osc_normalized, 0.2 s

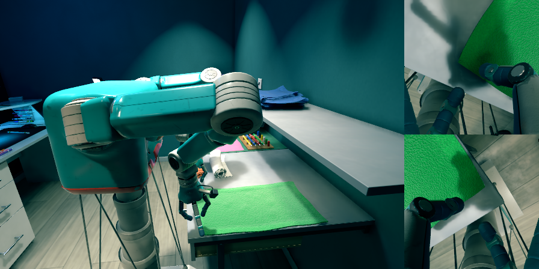R 264 -156 814, 14 0 -99, -97 -17 -14, 27, tips 0 -20 123, 96 0 109, 0 20 123, -96 0 109. L 270 61 815, 15 -1 -99, 97 -20 15, 27, tips 0 20 123, 95 0 110, 0 -20 123, -96 0 109. Base. Camera 273 -727 1298, 3 94 -33, 100 -5 -3

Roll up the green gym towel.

[-0.039, 0.001, -0.062, 0.000, 0.008, -0.001, 0.58, 0.000, 0.000, 0.000, 0.000, 0.000, 0.000, 0.000, 0.000, 0.000, 0.000, 0.000, 0.000, -0.043, 0.003, -0.065, 0.004, 0.021, -0.004, 0.58, 0.000, 0.000, 0.000, 0.000, 0.000, 0.000, 0.000, 0.000, 0.000, 0.000, 0.000, 0.000, 0.000, 0.000, 0.000]
